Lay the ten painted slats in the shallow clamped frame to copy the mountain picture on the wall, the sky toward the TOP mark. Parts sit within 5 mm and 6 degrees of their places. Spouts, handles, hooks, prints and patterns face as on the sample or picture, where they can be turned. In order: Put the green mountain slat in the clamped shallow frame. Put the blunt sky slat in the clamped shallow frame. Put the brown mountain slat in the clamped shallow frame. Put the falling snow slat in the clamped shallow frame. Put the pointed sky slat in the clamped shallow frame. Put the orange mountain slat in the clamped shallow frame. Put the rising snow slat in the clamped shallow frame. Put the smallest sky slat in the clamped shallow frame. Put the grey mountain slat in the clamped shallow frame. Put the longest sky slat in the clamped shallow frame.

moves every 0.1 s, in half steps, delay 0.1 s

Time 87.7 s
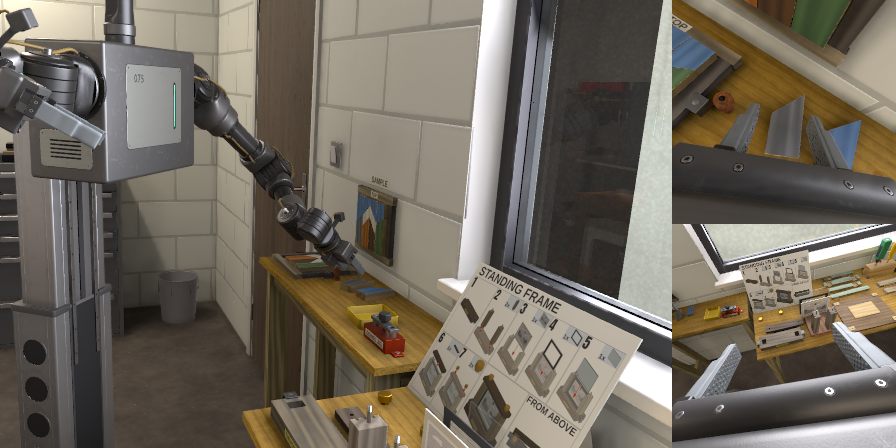C512 R421521459584550521527494404110e303495471 L521627681553568551569500428057e459564718

hold
hold
hold
hold
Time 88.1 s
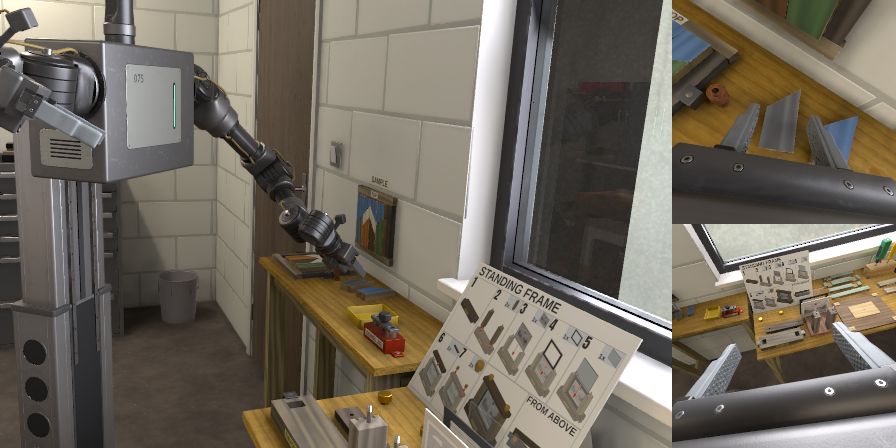C512 R421521459584550521527493404110e303495471 L522628679553568551569500428057e460566715

hold
L506516508
L513530513
L511534511
L504524504
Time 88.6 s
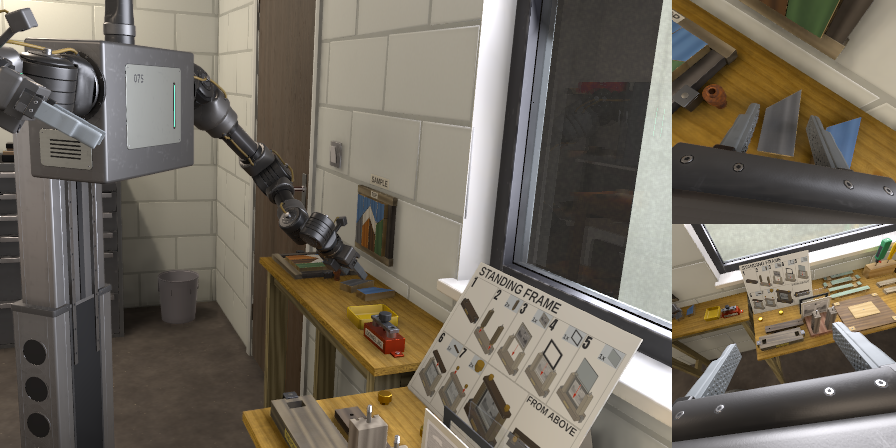C512 R421521459584550521527494404110e303495471 L523630681553568551570500428057e459568714

L500512500
hold
hold
hold
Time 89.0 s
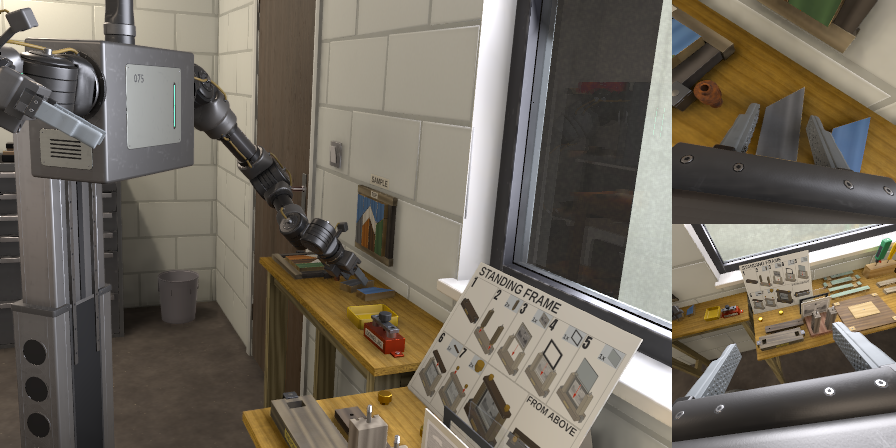C512 R421521459584550521527493404110e303495471 L523634681553568551569500428057e457569713

L500500502500500500480
hold
hold
hold
hold
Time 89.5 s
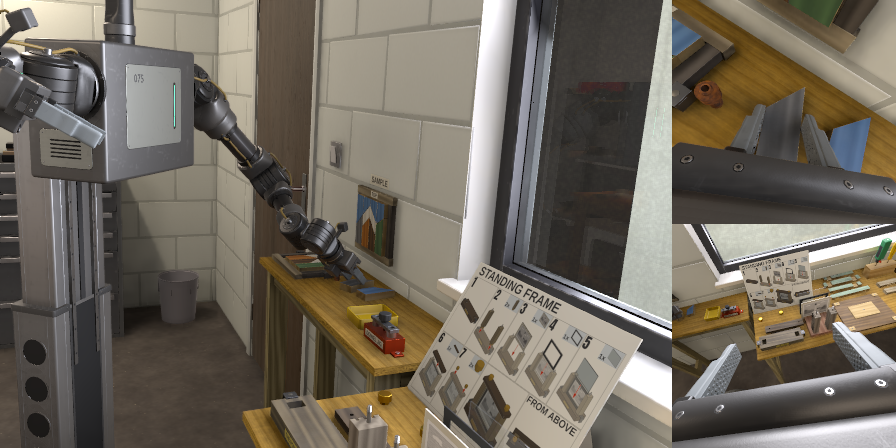C512 R421521459584550521527493404110e303495471 L523634681553568551569500428044e457569713

hold
L500496500
L500490500500500500490
L500478500
L500464500
L493452510
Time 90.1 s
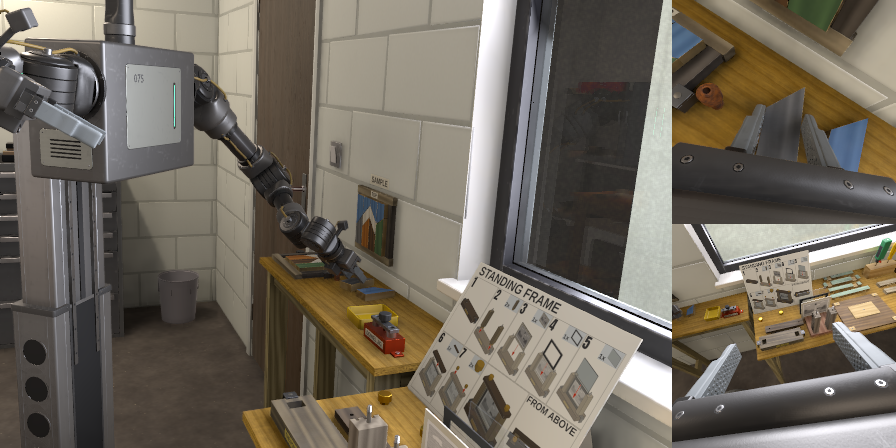C512 R421521459584550521527493404110e303495471 L523631681553568551569500428044e458567715

L479446529500504500500e496460544
L463452556500510500500e478448569
L446466577500514500500
L437482591500516500500
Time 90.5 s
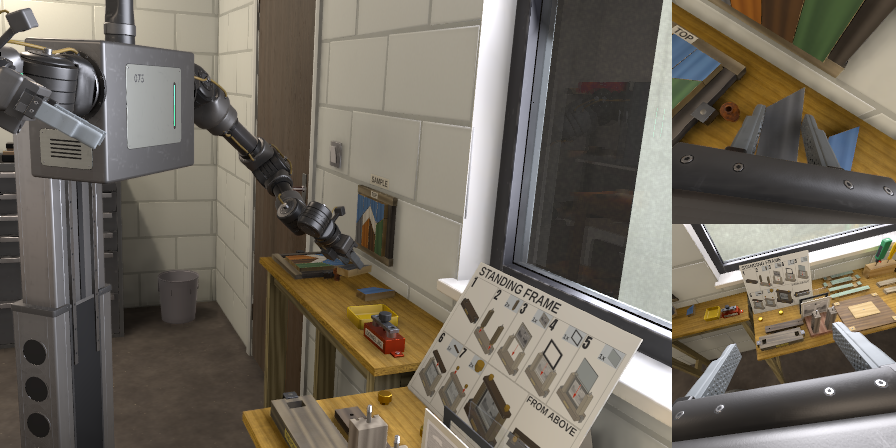C512 R421521459584550521527494404110e303495471 L520622686554568549567500426044e457561722

L433492598500516500500
L433498598500516500500
L435500594500516500500e418438570
L437500593502516500500e431420564
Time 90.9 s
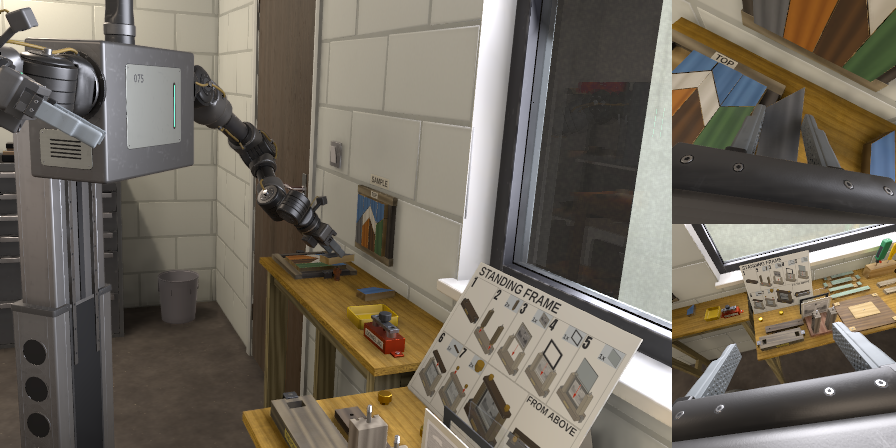C512 R421521459584550521527493404110e303495471 L507620704559568543559500419044e444549739

L435500594500518500500
L435500594500518500500
L433502594500516500500
L433502596502516500500
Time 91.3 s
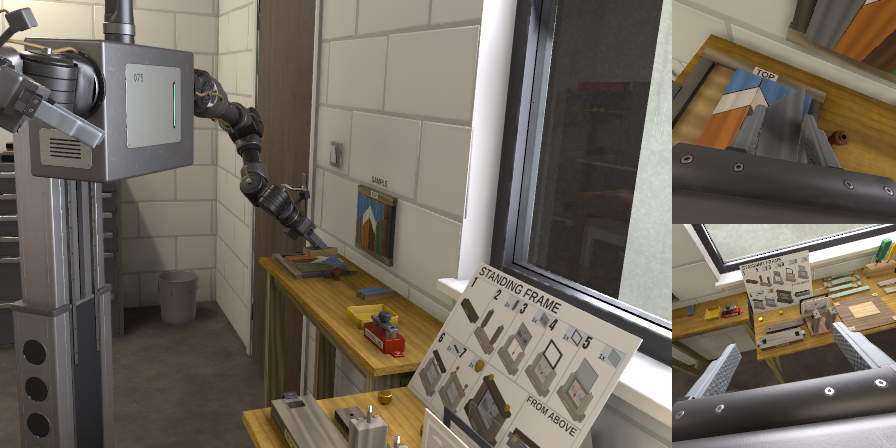C512 R421521459584550521527493404110e303495471 L495620722564568536549500413044e434531750

L433506596502516500500
L438516587500516500500
L452528569500512500500
L468530544
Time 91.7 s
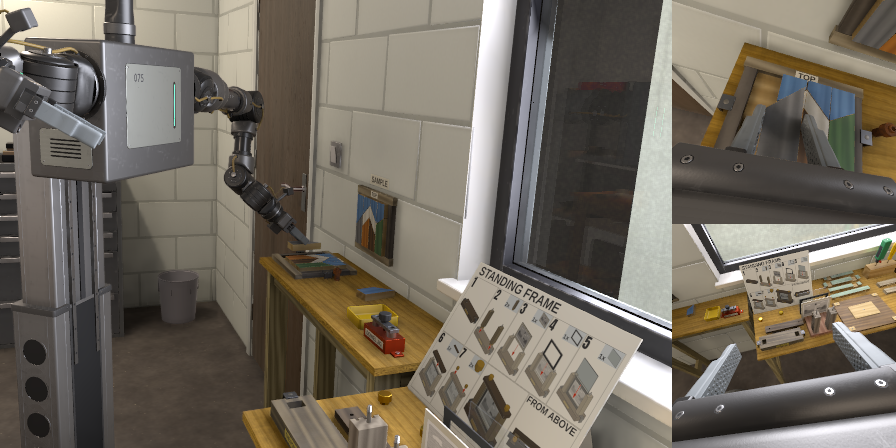C512 R421521459584550521527493404110e303495471 L482621740568568529539500408044e434519753

L485520521
hold
hold
L502498498500502500500
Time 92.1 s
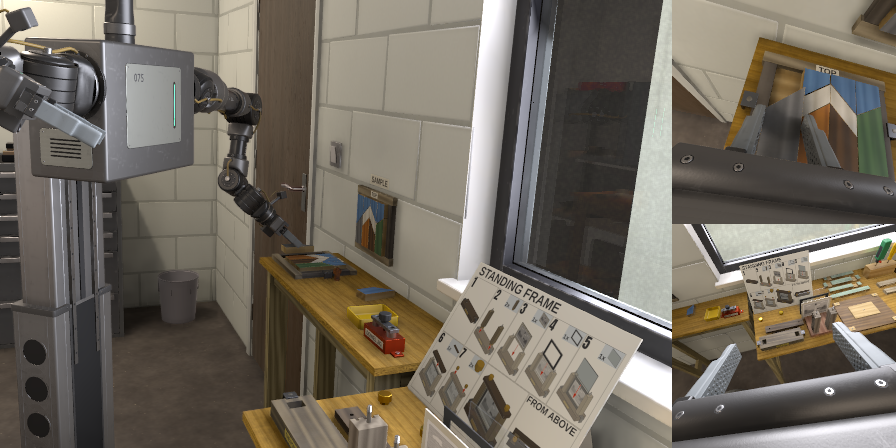C512 R421521459584550521527493404110e303495471 L478625746568568527537500407044e432520753

hold
hold
L500506502
L502510504
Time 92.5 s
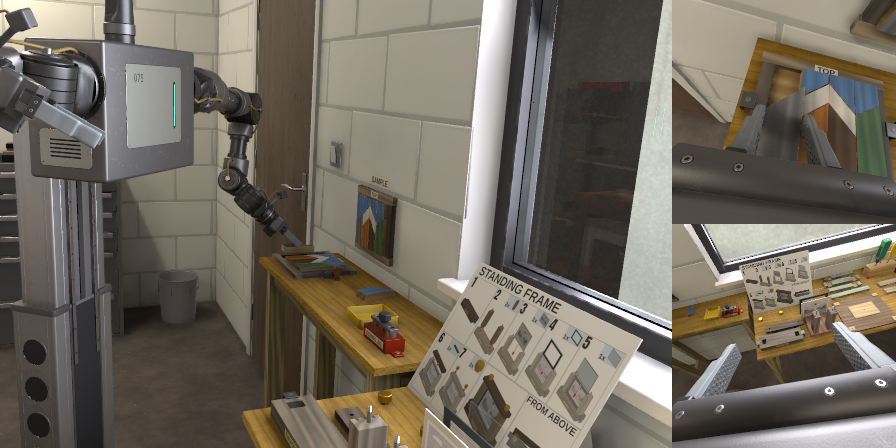C512 R421521459584550521527493404110e303495471 L478625746569568526536500407044e432520753

L502514502
L502512500
L500510496
L500510494
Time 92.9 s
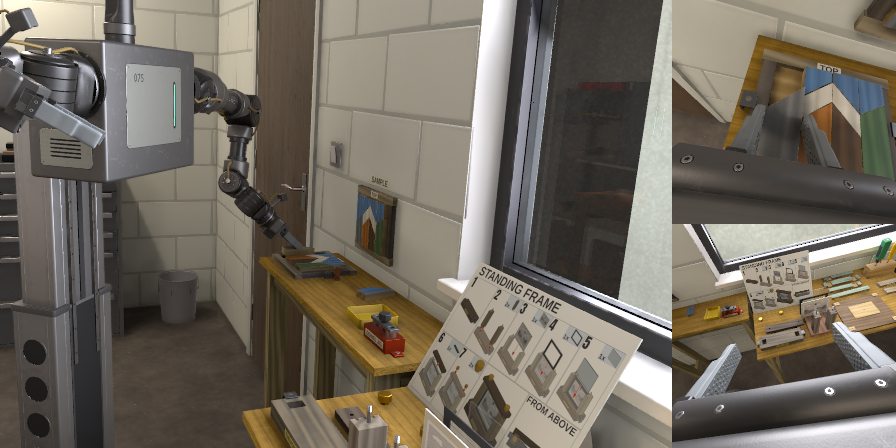C512 R421521459584550521527493404110e303495471 L479627747569568526536500407044e432522753

L500514494
L500520498
L498516500
L496508500
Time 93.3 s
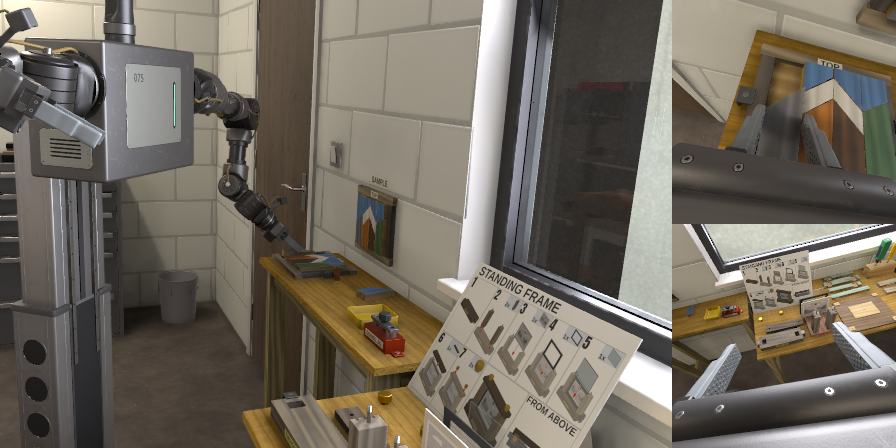C512 R421521459584550521527493404110e303495471 L479631746569568526536500407044e430526753

hold
L498500498
hold
hold
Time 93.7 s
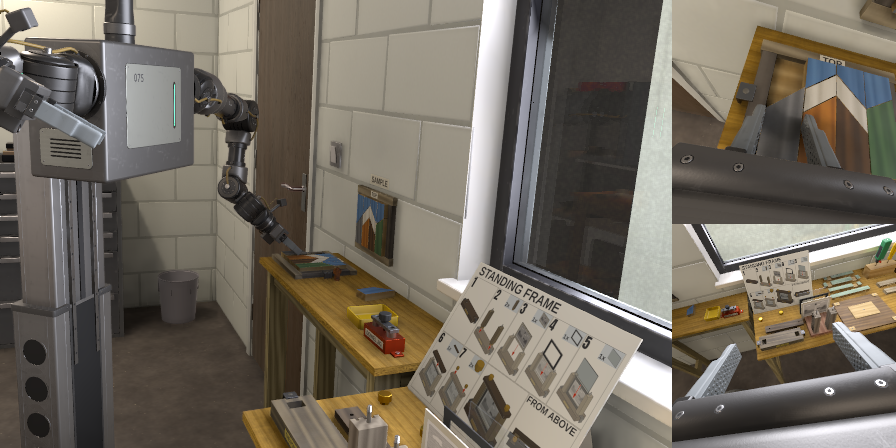C512 R421521459584550521527493404110e303495471 L478631746569568526536500407044e430526753

hold
L500500502500500500513
hold
L500500500
hold
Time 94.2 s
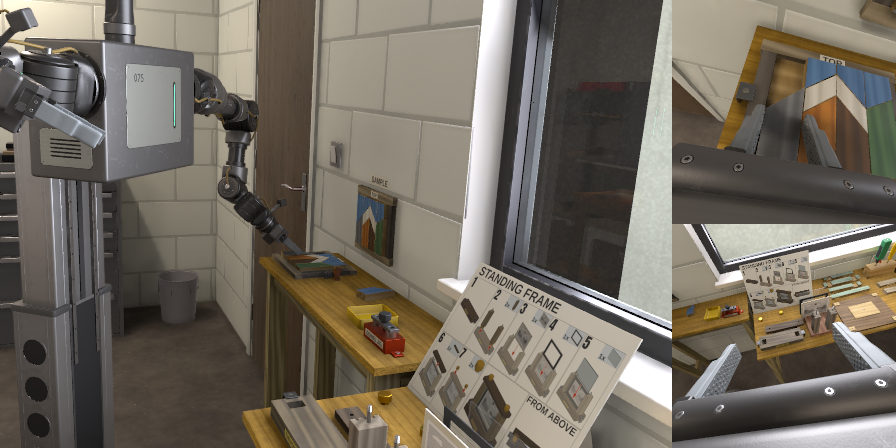C512 R421521459584550521527493404110e303495471 L478631746569568526536500407052e430526753

L500492500
L500480500
L505472490500500504500
L516476469496498508500
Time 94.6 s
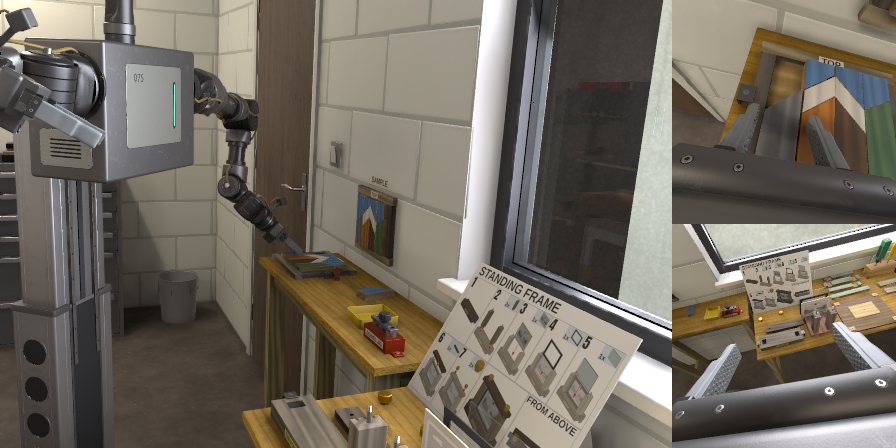C512 R421521459584550521527493404110e303495471 L478630746569568526536500407057e431524753

L535484444495498514500
L548494419491496520500
L555498409489496523500
L553500407489496525500
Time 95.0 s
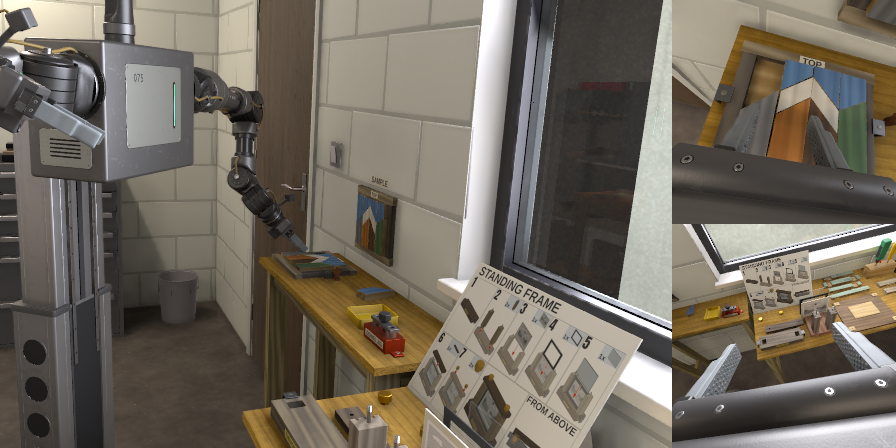C512 R421521459584550521527493404110e303495471 L484627736562574525537500407057e435519753

L549500411491498524500
L550498415491498522500
L548500417489496523500e535562474
L550502413489496525500e550580459
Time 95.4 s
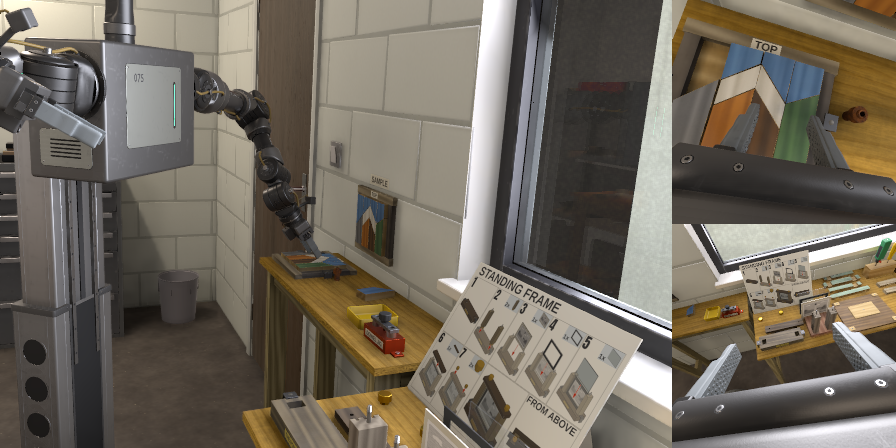C512 R421521459584550521527493404110e303495471 L494626719550584521539500408057e439523751

L553500409489496527500
L555500405489496527500
L555502403489496527500
L555502401489496527500e597558409
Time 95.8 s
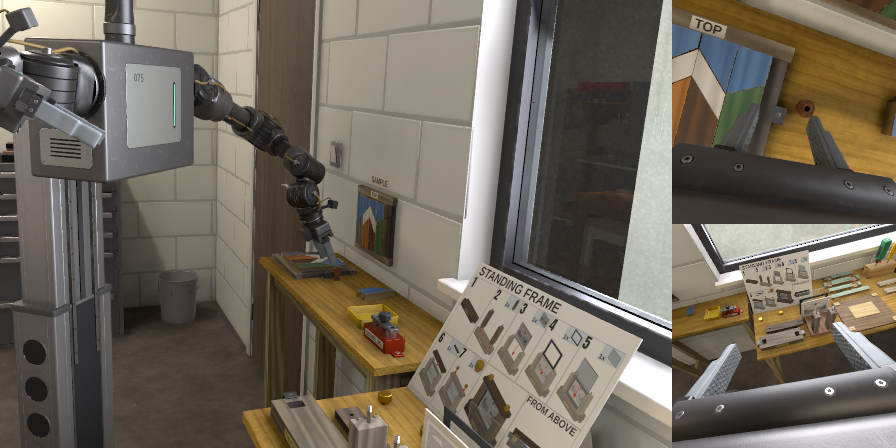C512 R421521459584550521527493404110e303495471 L506626699534593515543499410057e454543737

L553502403489496527500e605524408
L555500403489496527500e605498408
L557498403489496527500e601484407
L557498401487496525500e595476403
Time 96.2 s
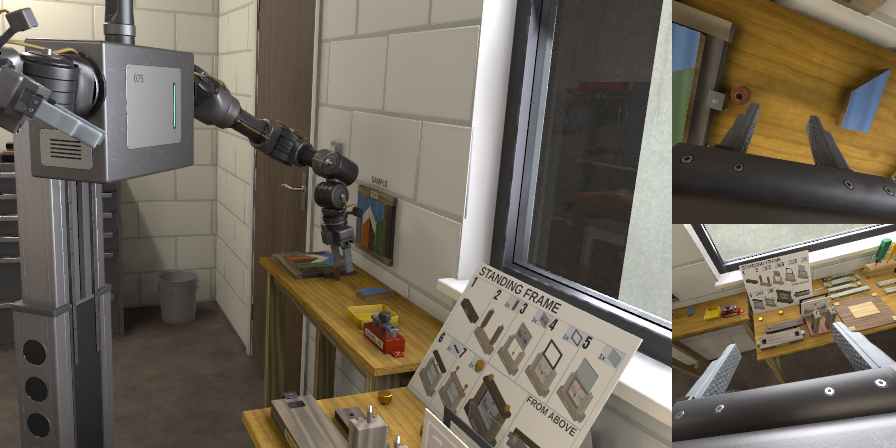C512 R421521459584550521527493404110e303495471 L515626682519598509545500411057e469546724

L555500405487496523500e587470401
L546510421489496519500e566476414
L535522442493498514500e546486427
L518522469e524498457
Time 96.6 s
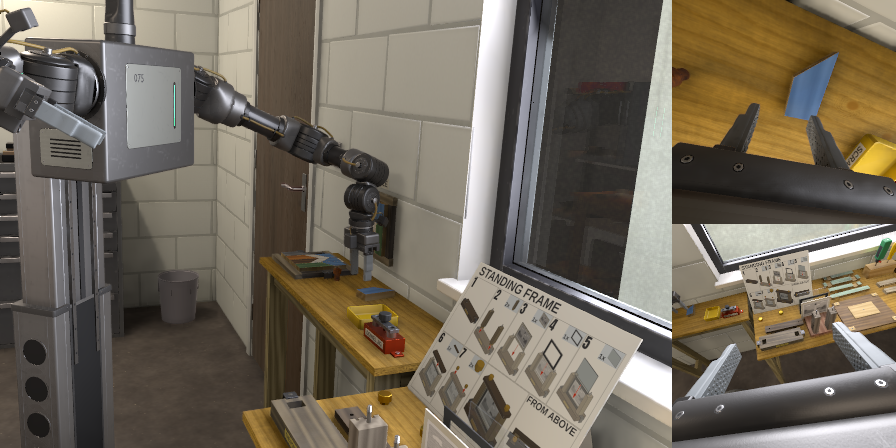C512 R421521459584550521527493404110e303495472 L526627664503600502547500412057e485541705

hold
hold
hold
hold
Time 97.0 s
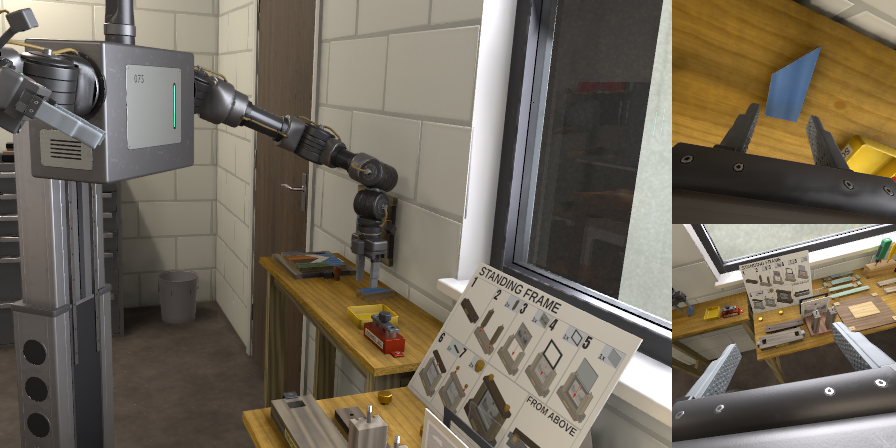C512 R421521459584550521527494404110e303495471 L528630660500600500548500412057e488540699

hold
L500516500e502500496
L500530500e503500490
L500532500e503506488
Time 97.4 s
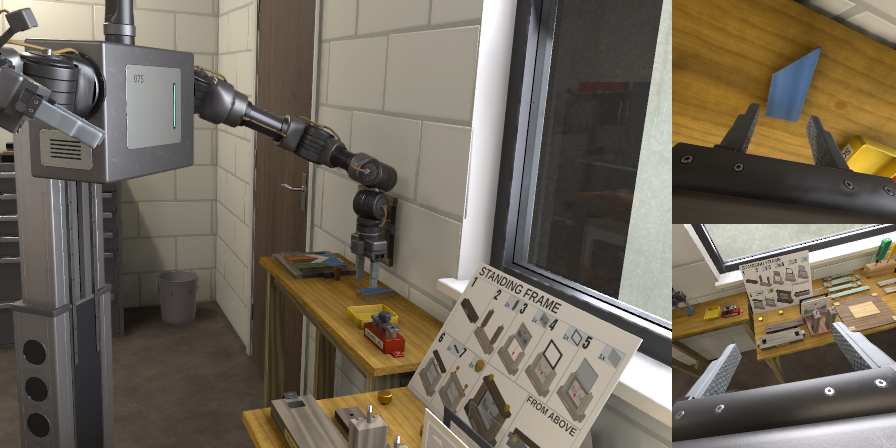C512 R421521459584550521527494404110e303495471 L528630660500600500548500412057e488540699

L502522500e500506494
L500512500
L500504500
hold
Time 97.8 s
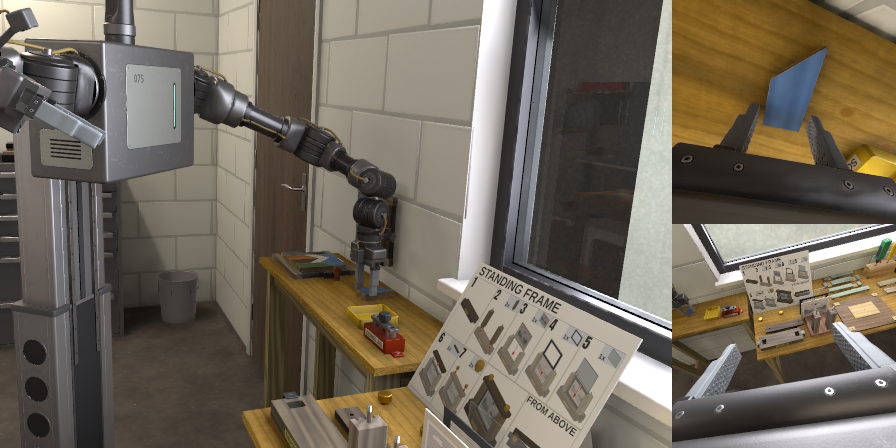C512 R421521459584550521527493404110e303495471 L528635660500600500548500412057e489541698

hold
L500500500500500500480
hold
hold
hold
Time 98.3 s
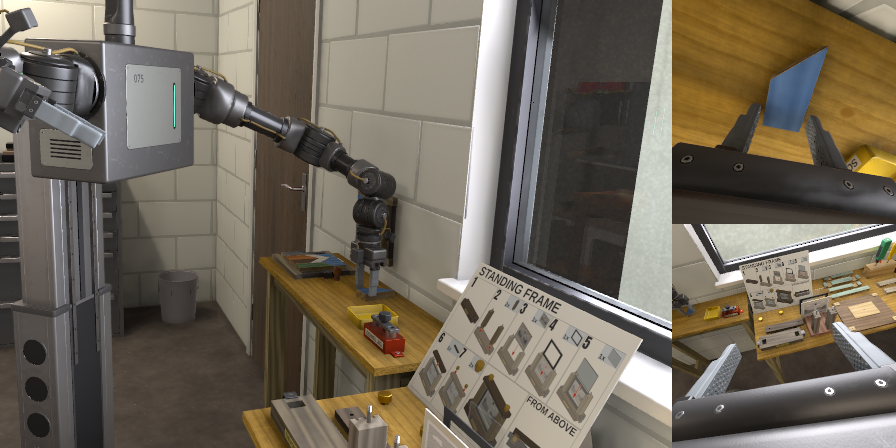C512 R421521459584550521527493404110e303495471 L528635660500600500548500412048e489541698

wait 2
L500496500
L500490500500500500490
L500478500
L500464500
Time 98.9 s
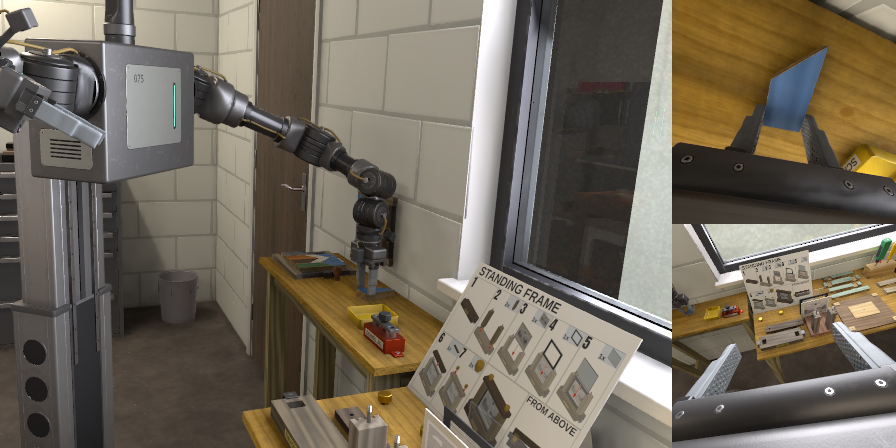C512 R421521459584550521527493404110e303495471 L528635660500600500547500412044e489541698

L500464500500480500500e507470510
L500476502500444500500e504480506
L500494500500414500500e500496502
L500500500500400500500e500500500
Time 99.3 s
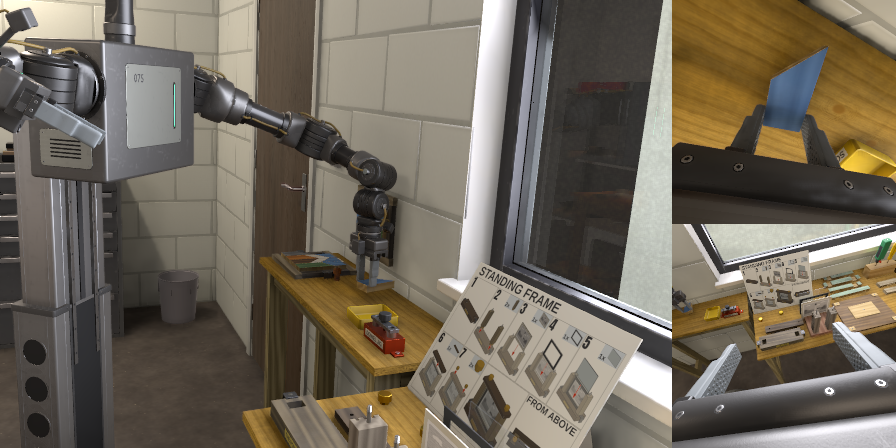C512 R421521459584550521527493404110e303495471 L528629660500600500560500420044e490537700

L500500500500398500500
L500498500498400500500e502496500
L500500500498398500500
L500500500500398500500e500502500
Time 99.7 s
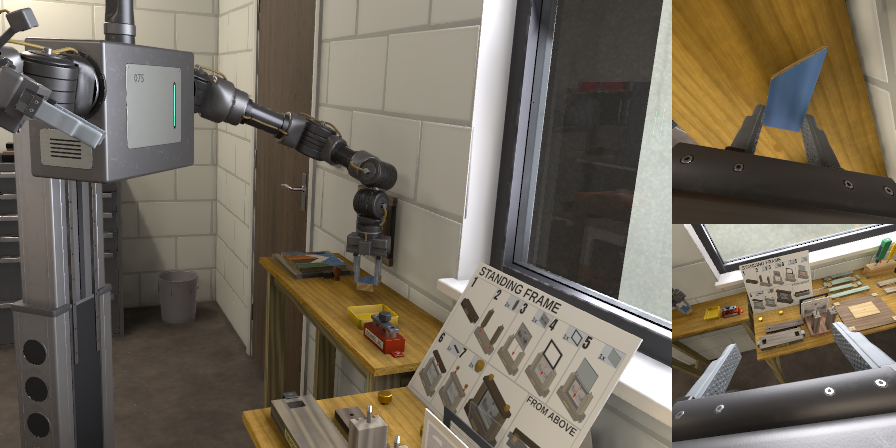C512 R421521459584550521527493404110e303495471 L528629660500600500597500474044e489537700

L500500500500398502500e502500498
L500500500500400500500
L497488512500414500500e497490514
L490468533500442500500e494468536
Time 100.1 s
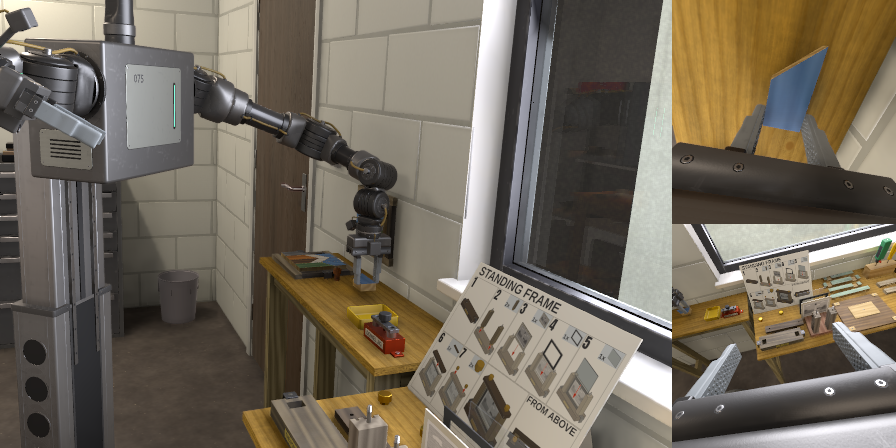C512 R421521459584550521527493404110e303495471 L528629660500600500591500540044e489537700

L481456563500460500500e487446561
L473464588500464500500e470456578
L465480604500460502500e454472584
L464492610500458502500e446484583
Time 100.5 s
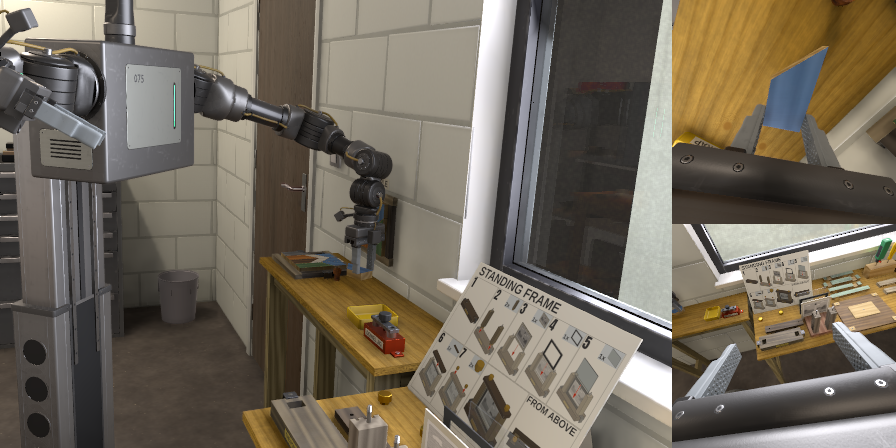C512 R421521459584550521527494404110e303495471 L525623670500600500572500569044e487530710

L466498610500456502500e444486577
L468500608500456500500e444484571
L468500608500456500500
L466500610500456500500
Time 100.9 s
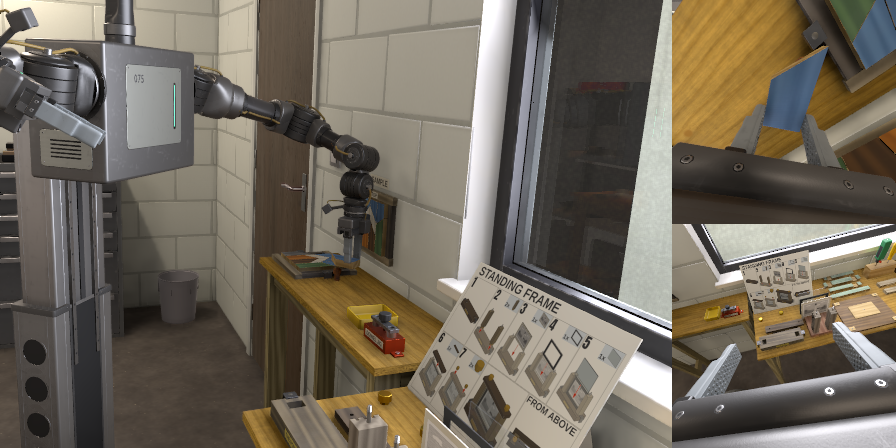C512 R421521459584550521527493404110e303495471 L519622691500600500549500587044e476527725

L466500608500456500500
L466500610500456500500
L468500608500458500500
L466500608500458500500
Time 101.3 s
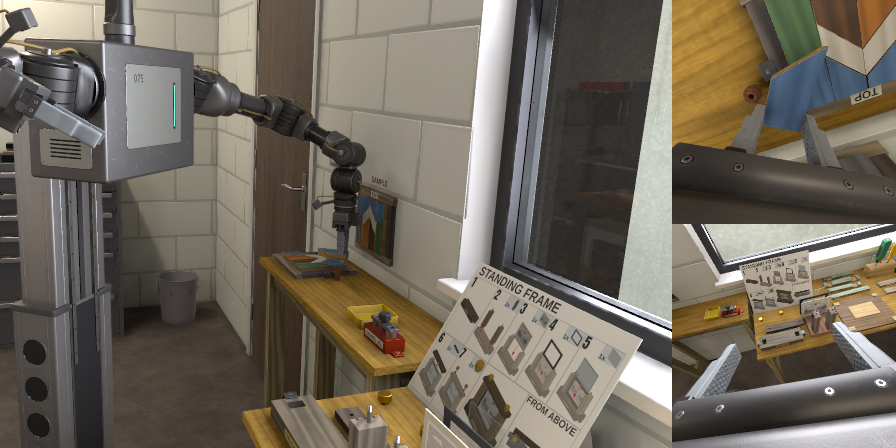C512 R421521459584550521527493404110e303495471 L512622712500600500522500598044e465524736

L466500608502456500500
L468498608502456500500
L466502608500458500500
L465506606500458500500
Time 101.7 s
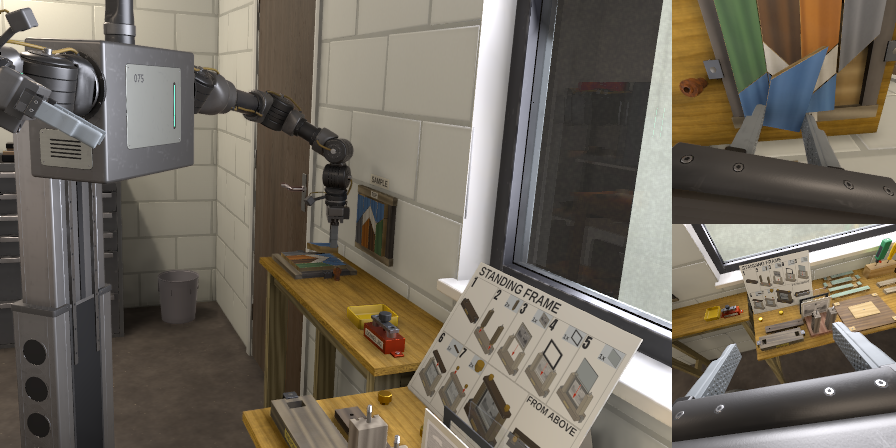C512 R421521459584550521527493404110e303495471 L505622736500600500489500599044e454519745

L469518596500462500500
L478528573500470500500
L486528547500482500500
L493518522
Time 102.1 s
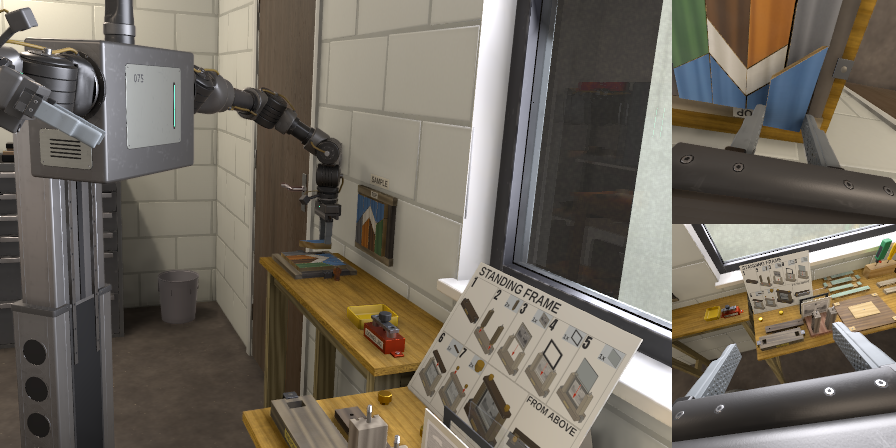C512 R421521459584550521527493404110e303495471 L500625752500600499468500595044e451519746

L498506506502498500500
L500500498
hold
hold
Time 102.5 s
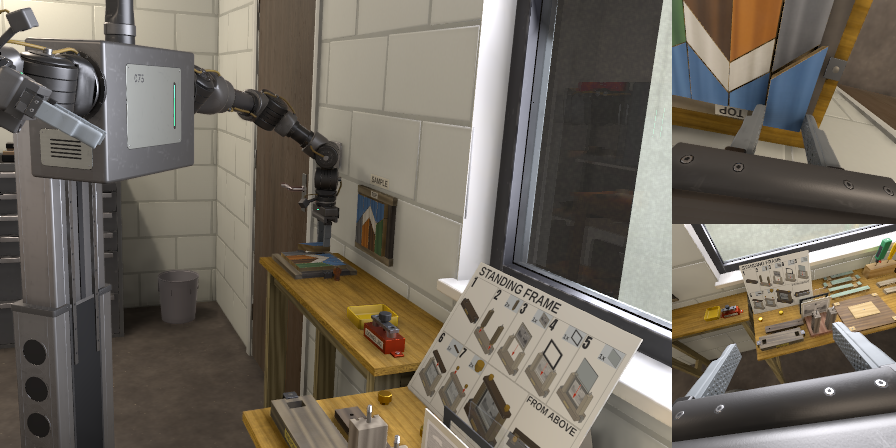C512 R421521459584550521527493404110e303495471 L500627755500600500464500593044e451520746

L500504500
L500510500
L500512500
L500512500
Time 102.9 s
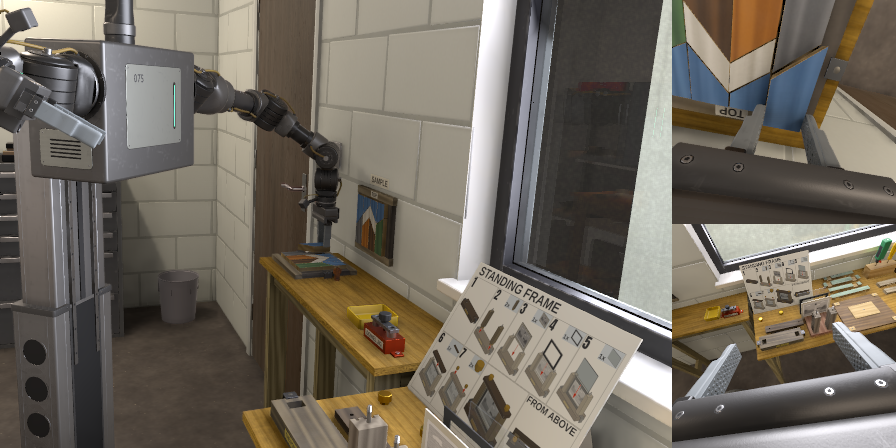C512 R421521459584550521527493404110e303495471 L500628754500600500464500593044e452521746

L500510498
L498510494
L498516494
L498522498
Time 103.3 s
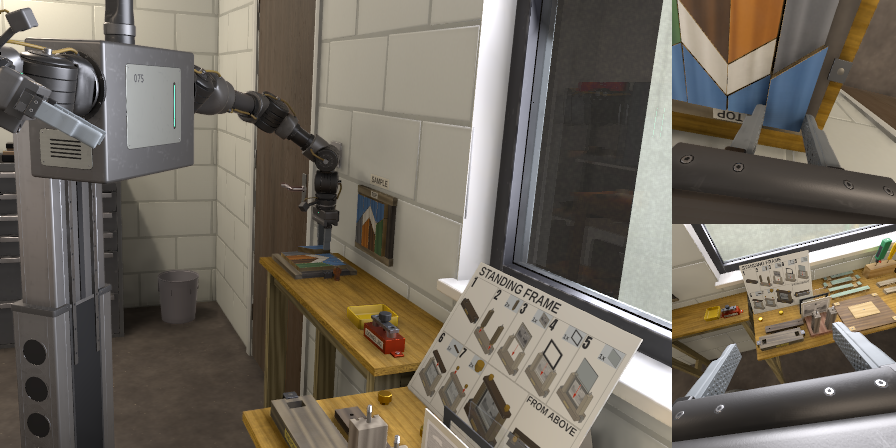C512 R421521459584550521527493404110e303495471 L499630754500600500464500593044e452522745

L500518500
hold
hold
hold
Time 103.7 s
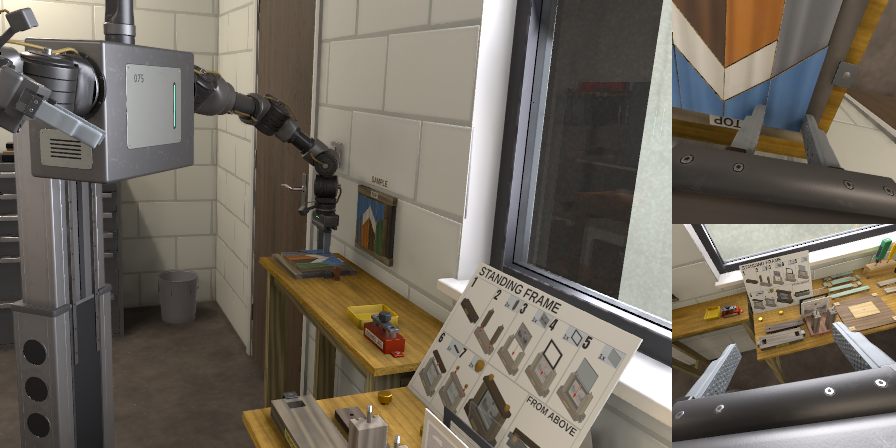C512 R421521459584550521527493404110e303495471 L499633754500600500464500593044e453524744

L500500500500500500518
hold
hold
hold
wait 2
